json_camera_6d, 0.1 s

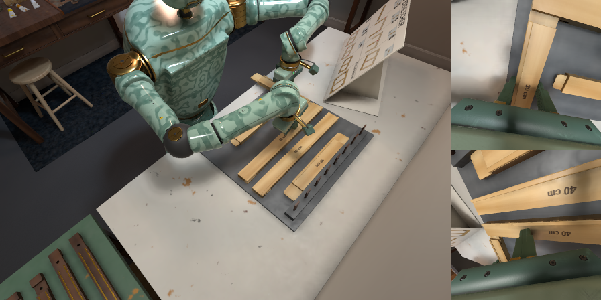R 230 -83 824, 37 24 90, -60 80 4, 0. L 228 -222 941, 7 56 82, -71 61 -36, 40. Base. Camera 688, -7 -56 -82
{"right": {"position": [0.230, -0.083, 0.824], "rotation": [0.706, 0.553, -0.443, -0.602, 0.798, 0.037], "gripper": 0.000}, "left": {"position": [0.228, -0.222, 0.941], "rotation": [0.703, 0.558, -0.441, -0.707, 0.611, -0.355], "gripper": 0.040}, "base": [0.000, 0.000, 0.000]}

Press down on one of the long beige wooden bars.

{"right": {"position": [0.230, -0.081, 0.825], "rotation": [0.706, 0.554, -0.442, -0.603, 0.797, 0.035], "gripper": 0.000}, "left": {"position": [0.237, -0.214, 0.936], "rotation": [0.704, 0.557, -0.440, -0.707, 0.612, -0.356], "gripper": 0.029}, "base": [0.000, 0.000, 0.000]}
